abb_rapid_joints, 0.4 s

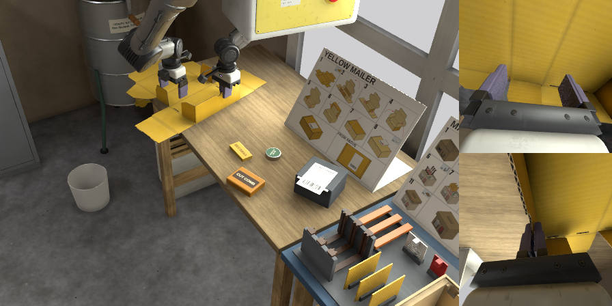R joints 56 2 -121 72 60 -53 -24, 368 31 65, 0 1 -100, 91 41 1, 2. L joints 30 21 -58 62 40 -67 -28, 487 198 48, 1 0 -100, -89 -45 -1, 93. Torso joints 611. Base. Camera -1039 558 1059, 71 -27 -65, -35 -93 1
T_ROB_R: MoveAbsJ [55.5,2.2,-121.0,72.4,59.6,-53.2,-23.7], vmax, fine, tool0;
T_ROB_R: g_MoveTo 2.4;
T_ROB_L: MoveAbsJ [30.0,21.4,-57.8,61.8,39.6,-67.4,-28.5], vmax, fine, tool0;
T_ROB_L: g_MoveTo 93.1;
Set_torso [611.0];
Set_base [0.0,0.0,0.0];

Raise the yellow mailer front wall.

T_ROB_R: MoveAbsJ [54.8,1.7,-121.2,71.0,59.8,-53.0,-24.3], vmax, fine, tool0;
T_ROB_R: g_MoveTo 0.0;
T_ROB_L: MoveAbsJ [30.4,21.8,-58.3,61.4,40.4,-67.2,-31.4], vmax, fine, tool0;
Set_torso [610.1];
Set_base [0.0,0.1,0.0];
